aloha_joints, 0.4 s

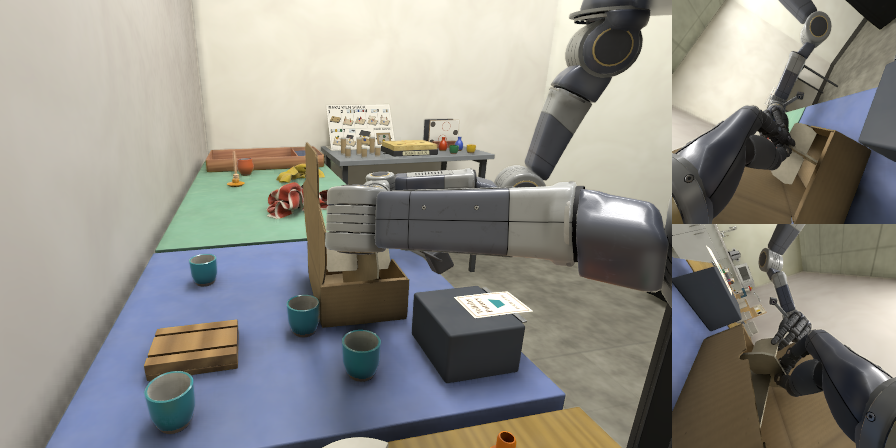R joints 0 26 -5 59 91 -84 -126, 508 41 108, 34 77 -54, -39 64 66, 0, tips 15 38 124, 22 50 125, 7 53 125, -10 43 56, -22 41 51. L joints 59 57 -92 77 130 -64 -114, 478 107 126, 27 -55 -79, 27 83 -49, 0, tips 15 -45 122, 24 -52 126, 6 -47 123, -11 -43 56, -22 -42 51. Torso joints 579. Base. Camera 398 721 374, 21 -93 -32, -98 -21 -1
[1.034, 0.995, -1.611, 1.351, 2.271, -1.112, -1.984, 0.00, 0.015, -0.045, 0.122, 0.024, -0.052, 0.126, 0.006, -0.047, 0.123, -0.011, -0.043, 0.056, -0.022, -0.042, 0.051, 0.004, 0.448, -0.083, 1.038, 1.581, -1.461, -2.202, 0.00, 0.015, 0.038, 0.124, 0.022, 0.050, 0.125, 0.007, 0.053, 0.125, -0.010, 0.043, 0.056, -0.022, 0.041, 0.051, 0.579, 0.000, 0.000, 0.000]

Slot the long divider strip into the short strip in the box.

[1.033, 0.995, -1.611, 1.350, 2.272, -1.112, -1.984, 0.00, 0.018, -0.060, 0.117, 0.021, -0.041, 0.122, 0.005, -0.041, 0.120, -0.011, -0.043, 0.055, -0.022, -0.042, 0.051, -0.004, 0.450, -0.084, 1.015, 1.583, -1.456, -2.214, 0.00, 0.021, 0.055, 0.118, 0.020, 0.039, 0.120, 0.006, 0.048, 0.123, -0.011, 0.043, 0.056, -0.021, 0.041, 0.051, 0.579, 0.000, 0.000, 0.000]
